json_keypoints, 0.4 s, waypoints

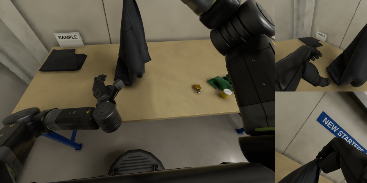R 649 -17 487, 55 1 -84, 84 0 55, 0, tips 16 34 123, 20 46 124, 3 43 124, -13 47 121, -28 49 109. L 433 82 186, 74 -34 -57, -54 -82 -21, 75, tips 15 -2 124, 21 -92 125, 4 -92 125, -13 -93 122, -27 -94 108. Base. Head -5 52. Camera 83 -6 585, 59 -5 -81, -9 -100 0
{"right": {"points": [583.7, -18.4, 587.3, 640.9, -17.5, 481.3, 657.7, -17.4, 492.3], "thumb": [15.6, 33.9, 122.6], "index": [20.5, 45.8, 124.0], "middle": [3.3, 43.4, 123.6], "ring": [-12.8, 46.6, 121.3], "little": [-28.0, 48.6, 109.2]}, "left": {"points": [344.2, 123.3, 255.2, 407.9, 43.4, 176.2, 459.1, 121.3, 196.4], "thumb": [15.1, -1.6, 124.4], "index": [21.2, -92.0, 125.3], "middle": [4.2, -92.0, 124.9], "ring": [-12.6, -92.8, 121.9], "little": [-27.4, -93.6, 107.5]}, "base": [0.0, 0.0, 0.000], "head": [-0.086, 0.909]}

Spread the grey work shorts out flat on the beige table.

{"right": {"points": [583.2, -18.8, 590.6, 641.2, -18.0, 485.1, 657.9, -17.9, 496.2], "thumb": [18.9, 61.9, 110.6], "index": [18.8, 28.4, 114.6], "middle": [5.2, 38.1, 119.6], "ring": [-12.8, 47.5, 121.2], "little": [-27.9, 49.3, 109.2]}, "left": {"points": [344.3, 123.8, 258.2, 407.8, 43.8, 179.1, 459.3, 122.0, 199.4], "thumb": [15.1, -1.5, 124.4], "index": [21.2, -92.1, 125.3], "middle": [4.5, -92.6, 124.9], "ring": [-12.6, -92.9, 121.8], "little": [-27.3, -93.7, 107.4]}, "base": [-0.1, -0.2, 0.000], "head": [-0.084, 0.907]}
